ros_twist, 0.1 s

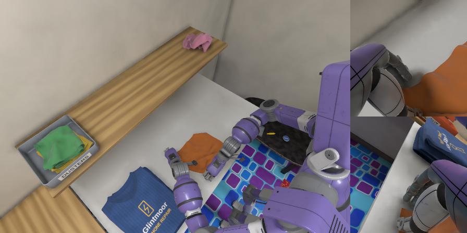R 338 93 797, 1 10 -99, 8 99 10, 28, tips 15 25 124, 21 68 126, 4 69 125, -12 69 122. L 564 148 800, 8 -18 -98, -93 34 -14, 51, tips 13 -14 124, 21 -79 125, 4 -80 125, -12 -80 122. Base. Camera 305 451 1826, 36 -42 -83, -76 -65 0

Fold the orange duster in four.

right_twist: {linear: {x: 0.000, y: 0.000, z: 0.000}, angular: {x: 0.00, y: 0.00, z: 0.00}}
right_gripper: {position: 0.029}
right_thumb: {thumb_x: 0.000, thumb_y: 0.000, thumb_z: 0.000}
right_index: {index_x: 0.000, index_y: 0.000, index_z: 0.000}
right_middle: {middle_x: 0.000, middle_y: 0.000, middle_z: 0.000}
right_ring: {ring_x: 0.000, ring_y: 0.000, ring_z: 0.000}
left_twist: {linear: {x: 0.035, y: 0.003, z: -0.001}, angular: {x: 0.00, y: -0.02, z: 0.09}}
left_gripper: {position: 0.049}
left_thumb: {thumb_x: 0.000, thumb_y: 0.000, thumb_z: 0.000}
left_index: {index_x: 0.000, index_y: 0.000, index_z: 0.000}
left_middle: {middle_x: 0.000, middle_y: 0.000, middle_z: 0.000}
left_ring: {ring_x: 0.000, ring_y: 0.000, ring_z: 0.000}
cmd_vel: {linear: {x: 0.000, y: 0.000}, angular: {z: 0.00}}
